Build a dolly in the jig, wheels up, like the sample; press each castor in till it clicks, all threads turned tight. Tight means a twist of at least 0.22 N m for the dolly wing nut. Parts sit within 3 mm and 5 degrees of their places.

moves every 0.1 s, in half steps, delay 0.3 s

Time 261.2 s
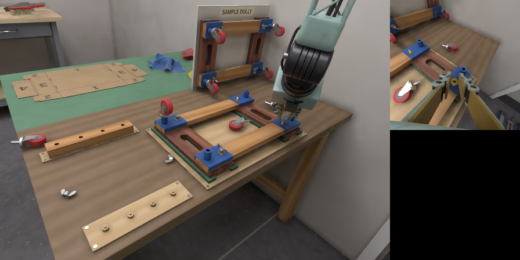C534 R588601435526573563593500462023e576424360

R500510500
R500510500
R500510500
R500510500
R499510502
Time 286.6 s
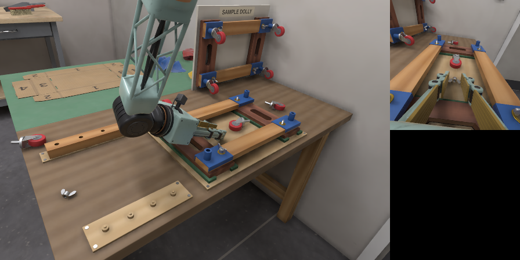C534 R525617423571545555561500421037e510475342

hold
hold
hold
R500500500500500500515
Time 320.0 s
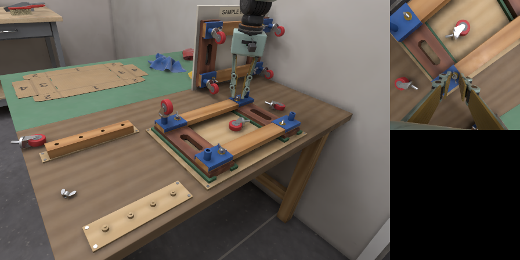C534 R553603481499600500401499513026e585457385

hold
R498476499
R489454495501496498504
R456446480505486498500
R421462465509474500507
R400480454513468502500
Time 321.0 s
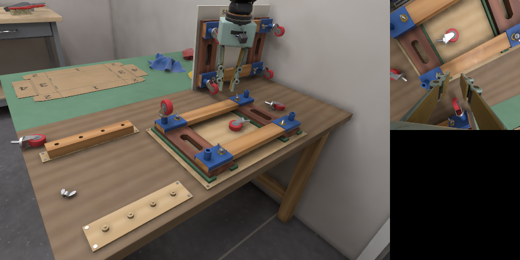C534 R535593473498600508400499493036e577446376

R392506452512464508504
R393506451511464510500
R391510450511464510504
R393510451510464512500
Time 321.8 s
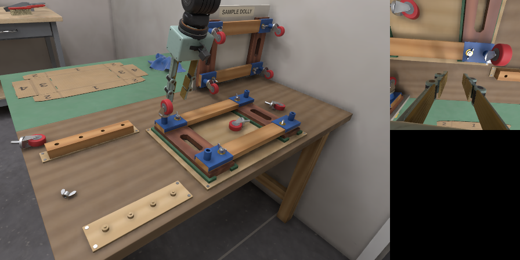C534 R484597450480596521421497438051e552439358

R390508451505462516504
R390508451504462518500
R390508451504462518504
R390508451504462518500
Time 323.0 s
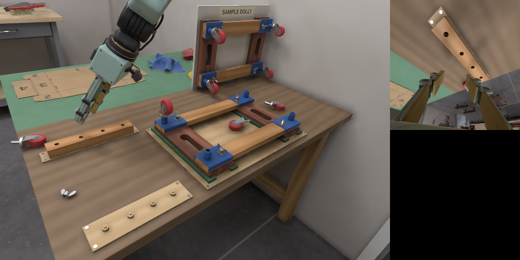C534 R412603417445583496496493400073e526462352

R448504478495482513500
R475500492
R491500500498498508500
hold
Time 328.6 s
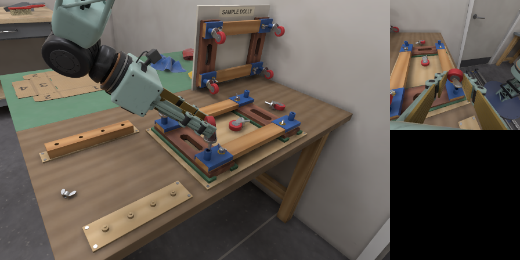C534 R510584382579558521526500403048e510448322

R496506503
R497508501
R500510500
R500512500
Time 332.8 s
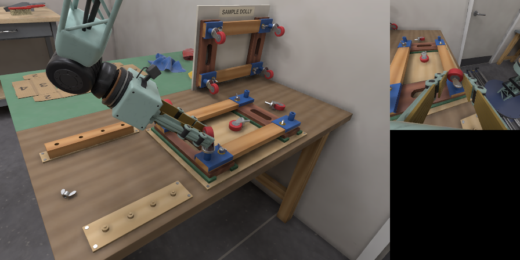C534 R510593382579557521526501403048e507454323

hold
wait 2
R500476500
R498452499499498502500
R494434499499496506500
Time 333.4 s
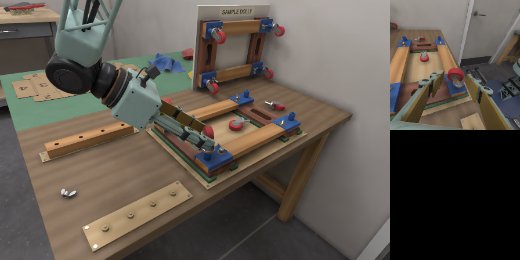C534 R509593382579557521526500403070e507455323

R481436497497494510497
R453460492489482526500
R426494487483470543495
R414518484479464550500
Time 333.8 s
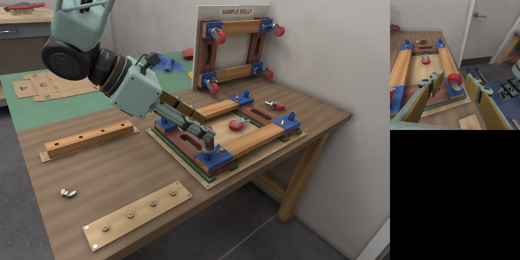C534 R509584382578559522527500404070e510447321

R410534484474464552500
R409538481468464551500
R412536483463464551497
R420534486466468546500
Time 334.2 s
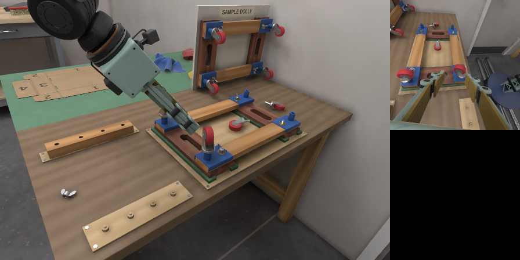C534 R492582379551582528549499413065e520427313

R429530489467472539500
R434528489467474535500
R440528490468474533500
R440530490467474530497
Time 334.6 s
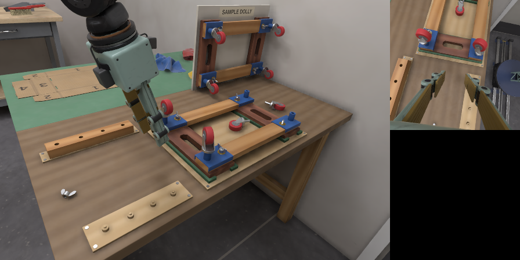C534 R474590375518597515569498428062e527422317

R437530491465474529500
R437530488462474526500
R436530486461474525500
R429532485458474526500
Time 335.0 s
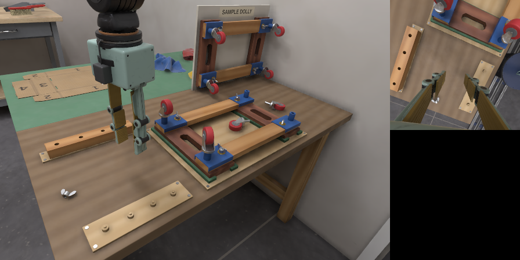C534 R462595373499600497581499441059e528426324

R433532486457474523497
R438530489459476520500
R445528488462478517500
R452526489466482514500
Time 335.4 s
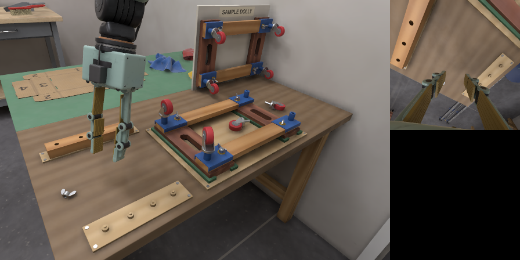C534 R446601369487593465592498462057e523450341

R455524491468484511500
R462522492470486510500
R471518492476488508500
R485512495486494506500
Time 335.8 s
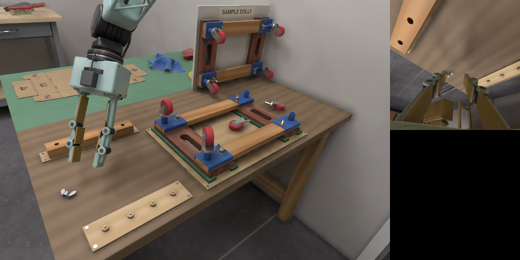C534 R434606367488580441598498478056e516478350

hold
R503502499496502503500
hold
R501504498
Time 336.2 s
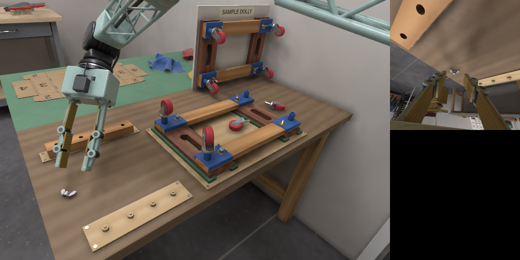C534 R429609366491572431599500487056e514494353

R496516485
R494530472500502500500
R493538465
R494538463
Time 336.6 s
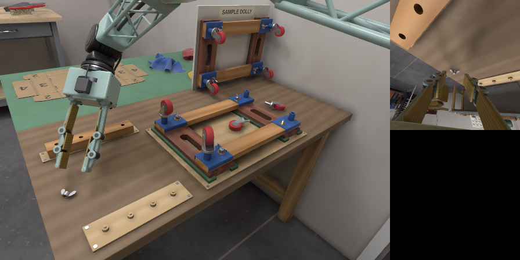C534 R429610366490571430599500486056e514494353

R495532470500500500500
R497522479
hold
R500502496
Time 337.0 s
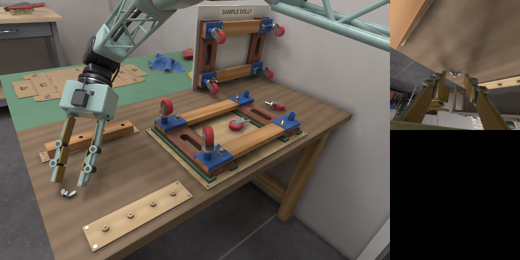C534 R428618358489570430599500485056e511495351

hold
hold
R500502500500500500470
hold
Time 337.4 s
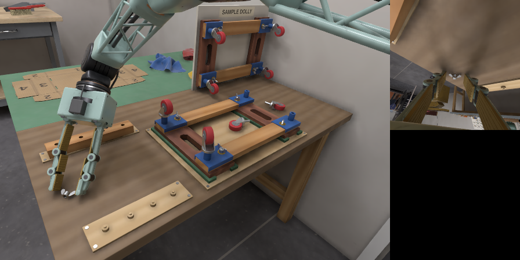C534 R428619356489570430599500485056e511495350

hold
hold
hold
hold
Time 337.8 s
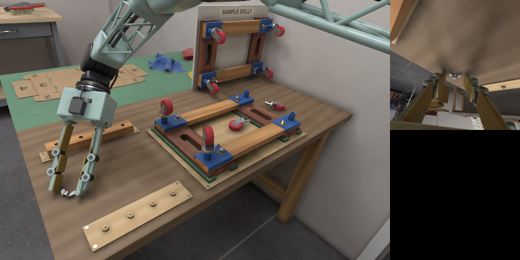C534 R427619356490570430599500485048e511495350

hold
hold
hold
hold
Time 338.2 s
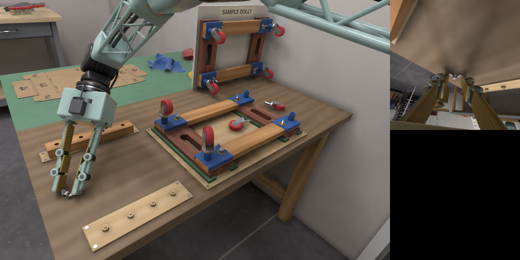C534 R427619356490570430599500485037e511495350

R502478501
R510454507503502499500
R536444522512506499500
R561452540520508496500
R583464553525512495500
R595478561530512490500
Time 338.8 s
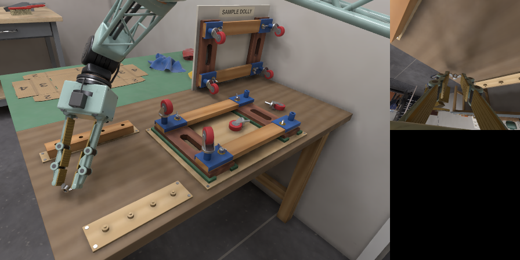C534 R431612358488573432598501483037e514484350

R602488565531512487500
R603492567534512486500
R604494566534512486500
R604494566533514483500
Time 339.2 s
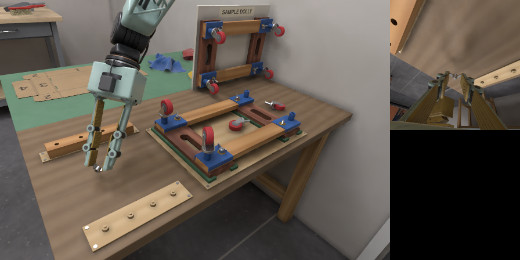C534 R448607369483583446596502473037e524463350

R604494566531514482500
R604492566532514480500
R603492567532514480500
R603494567532514480500
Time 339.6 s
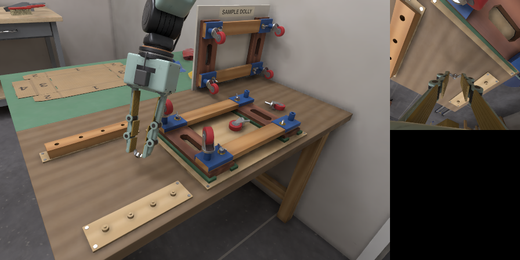C534 R471606383485594468593502462037e536443349

R603494567530514480500
R604494564530514480500
R605494562530514477500
R605496562530516477500
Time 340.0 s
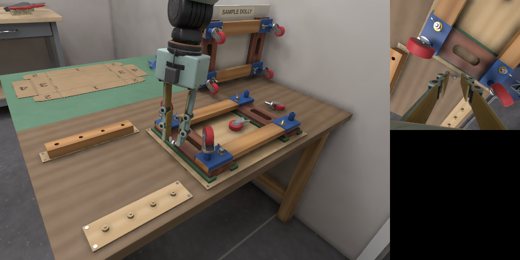C534 R494604397493599490588501452037e546431347

R603496558530516477500
R603494554528516476500
R604496552527516473500
R606498551527516473500
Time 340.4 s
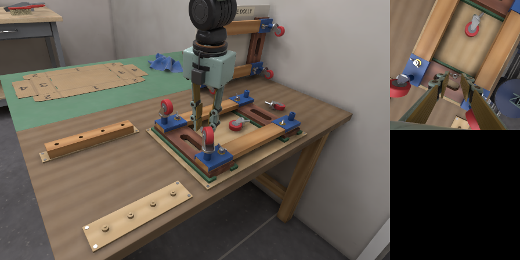C534 R520603412507599512581501442037e555423346

R608498548527514473500
R613496546527516473500
R615498542527516473500
R618500537526516471500
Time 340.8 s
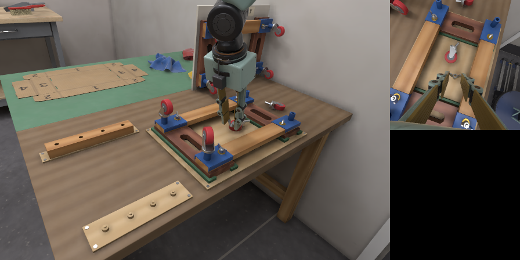C534 R540602421522594526575500434037e557422348

R615500529525516472500
R611498524522516473500
R594500518519512476500
R566502511514508480500
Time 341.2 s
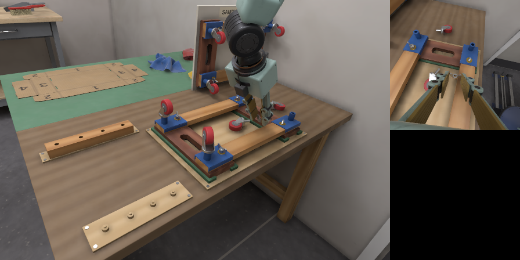C534 R566602429541583537567500426037e560425352

R536500505509506487500
R513500505
hold
hold
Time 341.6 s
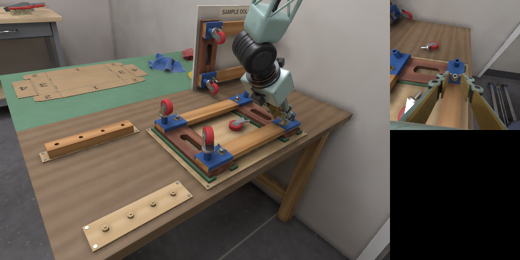C534 R584602432555572543562500421037e561431358

hold
R499502502
R498504504
R498508504
R497510501
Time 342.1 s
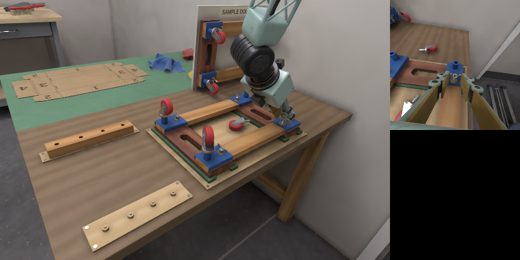C534 R584602432556571543561500421037e561432359

R500500500500500500500
hold
hold
hold
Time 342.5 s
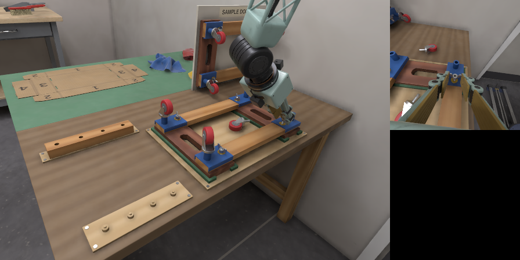C534 R584602432557570543561500421037e560433359

hold
hold
hold
R498500499
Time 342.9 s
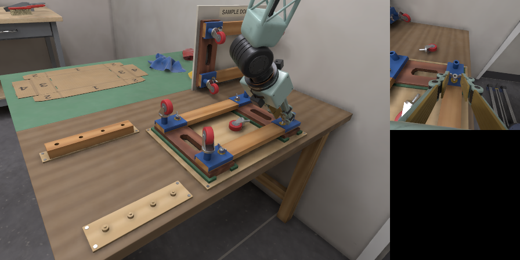C534 R584602432556571542561499421037e560433359

R496498498
R496500498
R498506499
R499512502
R499514502
R500508500
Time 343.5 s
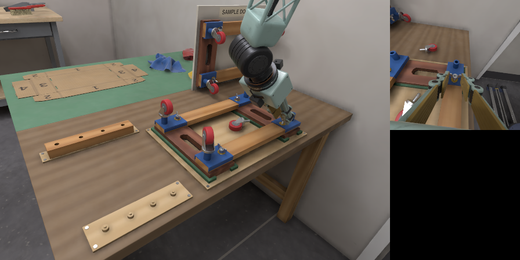C534 R584603432556571542561499420037e560433359

R499504502501498503500
R500500500500500500500
hold
R500500500500500500500
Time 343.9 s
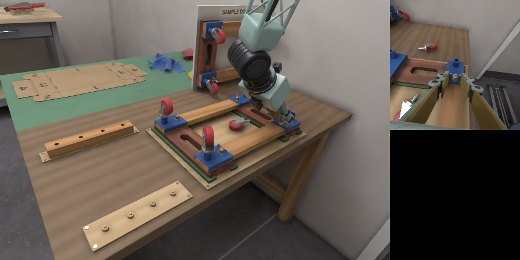C534 R584605432556571543561499421037e559435360

R500500500
hold
hold
R500500500500498500515
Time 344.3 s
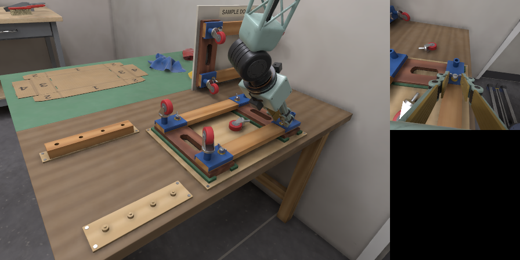C534 R584605432556571542561499421037e559435360

hold
hold
hold
hold
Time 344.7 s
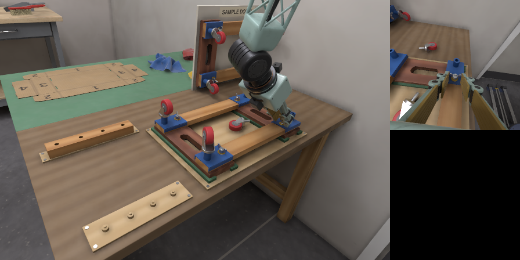C534 R584605432556571543561499421048e559435360

hold
R500478500498500504500
R501458498496500509484
R505456494485502521500
R506474492472502533474
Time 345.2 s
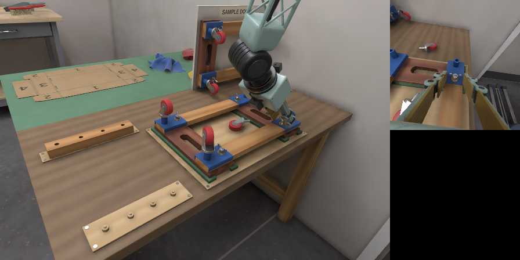C534 R584603432556571542561499421052e560433359

R507486495469500538500
R503492495473500536482
R502498496478500531500
R502500496479500528494
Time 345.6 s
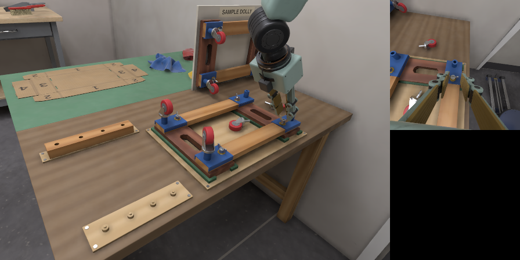C534 R585596431543584532561499421029e571422356

R504502496480500526500
R504506497481500524496
R504506497483500525500
R502508496483502525495
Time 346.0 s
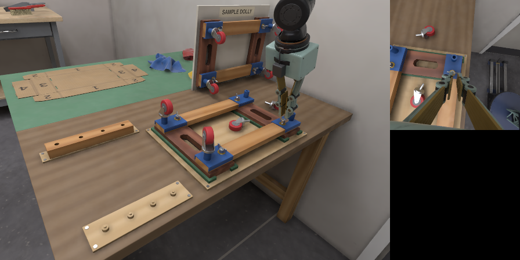C534 R585596430524595518561499421012e586415356

R504514496484502523500
R502522496485500521500
R489528508490500515500
R472530520
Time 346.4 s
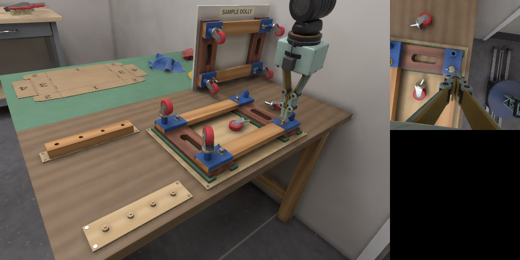C534 R586597429507600504560499420000e598415361

R470524532
R484512541
R505502547
R520500544
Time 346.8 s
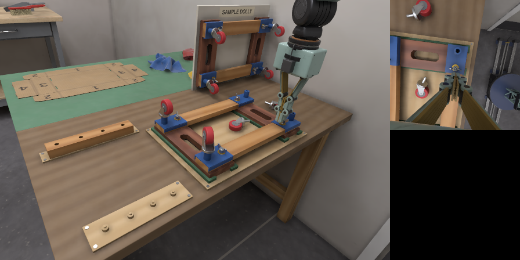C534 R582603432500600500561499420000e600420366

R535500533
R546500519
R547500499502500501500
R543500481
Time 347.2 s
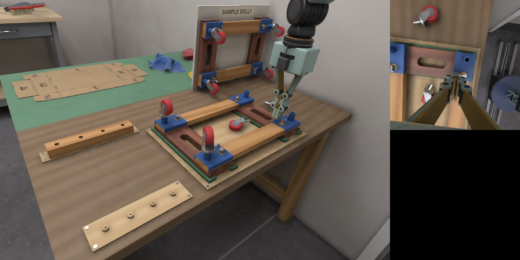C534 R585603442500600499560499420000e602426371

R532500467
R521500454
R497500452
R479500453
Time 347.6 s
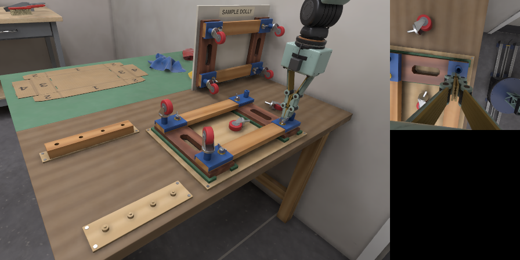C534 R593603440499600500560500420000e607425371

R463500466
R455500482
R453500499
R456500516
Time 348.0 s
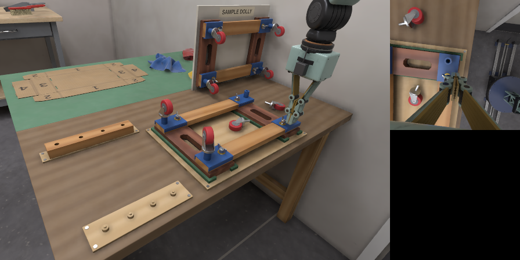C534 R591603430500600501560501420000e605420366

R466500532
R478500545
R500500549
R520502546
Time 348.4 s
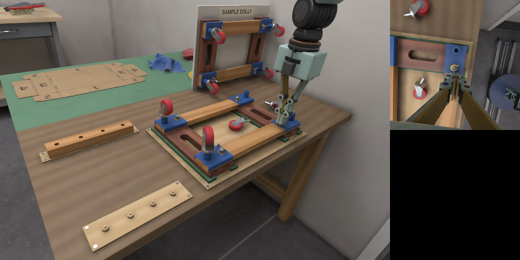C534 R582603432501600499560499420000e599422367

R534502535
R545500522
R548500502
R547500483
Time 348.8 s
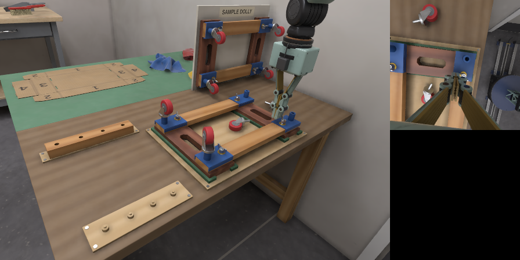C534 R585604441500600499561499420000e601426371

R534500468
R522500457
R502500452
R483500453
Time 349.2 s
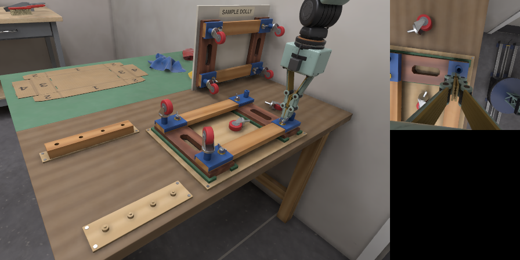C534 R593604440499600500560500420000e606425371

R466498465
R455498478
R453502496
R453502514
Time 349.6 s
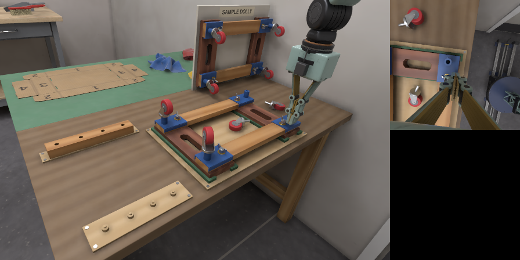C534 R591603430500600501560501420000e605420366

R464502531
R476500544
R498500548
R518500545
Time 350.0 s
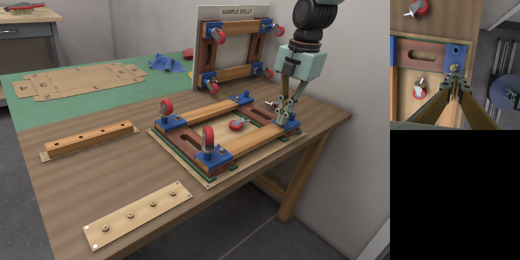C534 R582604432501600499560499420000e599422367

R533500537
R544500524
R547500504
R545500487
